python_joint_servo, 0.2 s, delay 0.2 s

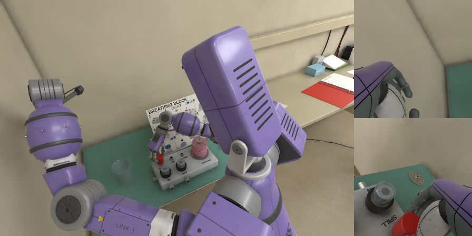R joints 50 28 -28 80 73 -89 -61, 482 -144 108, 0 0 -100, 8 100 0, 35, tips 15 20 124, 24 71 125, 6 70 125, -11 43 55. L joints 105 24 -46 66 51 -101 26, 598 175 485, 0 0 -100, -100 1 0, 12, tips 17 -28 106, 17 -66 108, 6 -43 74, -10 -41 66. Torso joints 530. Base. Camera -41 357 910, 48 -63 -61, -82 -56 -7
right.servo_j([0.872, 0.490, -0.493, 1.392, 1.281, -1.548, -1.062])
right.gripper.move(0.035)
right.move_thumb(0.015, 0.020, 0.124)
right.move_index(0.024, 0.071, 0.125)
right.move_middle(0.006, 0.070, 0.125)
right.move_ring(-0.011, 0.043, 0.055)
left.servo_j([1.824, 0.418, -0.809, 1.152, 0.894, -1.760, 0.462])
left.gripper.move(0.012)
left.move_thumb(0.017, -0.028, 0.106)
left.move_index(0.017, -0.066, 0.108)
left.move_middle(0.006, -0.043, 0.074)
left.move_ring(-0.010, -0.041, 0.066)
torso.move(0.530)
base.move(0.000, 0.000, 0.000)

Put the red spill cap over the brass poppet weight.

right.servo_j([0.877, 0.502, -0.515, 1.390, 1.295, -1.528, -1.063])
right.gripper.move(0.020)
right.move_thumb(0.016, 0.033, 0.121)
right.move_index(0.023, 0.063, 0.124)
right.move_middle(0.006, 0.065, 0.123)
left.servo_j([1.826, 0.418, -0.809, 1.152, 0.894, -1.761, 0.462])
left.move_thumb(0.017, -0.027, 0.106)
left.move_index(0.018, -0.066, 0.108)
left.move_ring(-0.010, -0.040, 0.065)
